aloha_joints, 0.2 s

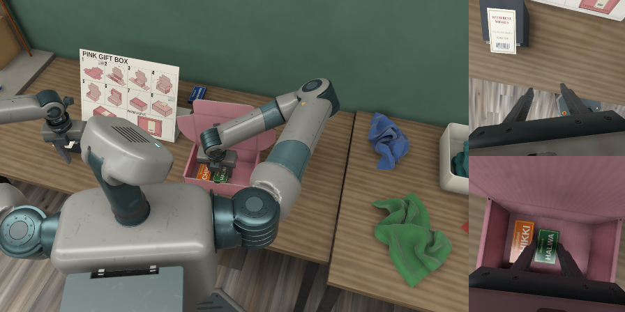R joints 89 34 -119 126 57 -72 116, 501 -162 801, 24 -6 -97, -25 -97 0, 54. L joints 111 56 -124 120 92 -70 59, 512 318 922, 0 0 -100, -2 -100 0, 70. Torso joints 702. Base. Camera -341 -194 1972, 62 -1 -79, -6 -100 -3
[1.934, 0.971, -2.156, 2.094, 1.609, -1.228, 1.034, 0.55, 1.558, 0.590, -2.085, 2.206, 0.988, -1.262, 2.029, 0.42, 0.702, 0.000, 0.000, 0.000]

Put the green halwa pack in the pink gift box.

[1.934, 0.971, -2.156, 2.094, 1.609, -1.228, 1.034, 0.55, 1.553, 0.567, -2.074, 2.194, 0.997, -1.270, 2.040, 0.39, 0.702, 0.000, 0.000, 0.000]
